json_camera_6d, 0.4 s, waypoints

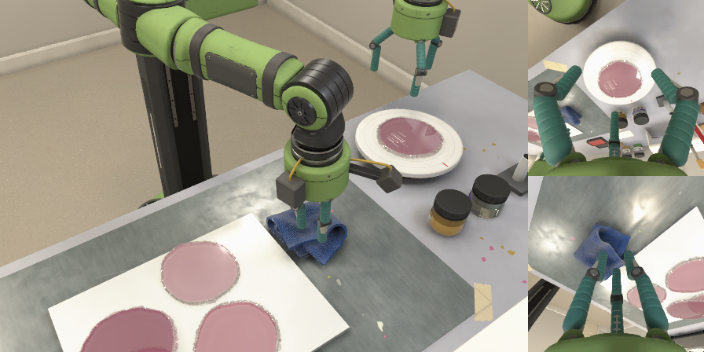R 76 68 710, 7 69 72, 30 67 -68, 30. L 255 -178 884, 0 74 68, 84 -37 40, 102. Camera 1451, 0 -74 -68
{"right": {"position": [0.076, 0.068, 0.710], "rotation": [0.951, -0.265, 0.161, 0.302, 0.669, -0.679], "gripper": 0.030}, "left": {"position": [0.255, -0.178, 0.884], "rotation": [-0.543, -0.567, 0.619, 0.840, -0.371, 0.397], "gripper": 0.102}}

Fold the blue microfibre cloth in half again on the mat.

{"right": {"position": [0.079, 0.074, 0.706], "rotation": [0.942, -0.292, 0.166, 0.323, 0.655, -0.683], "gripper": 0.030}, "left": {"position": [0.255, -0.178, 0.884], "rotation": [-0.543, -0.568, 0.619, 0.839, -0.371, 0.398], "gripper": 0.102}}
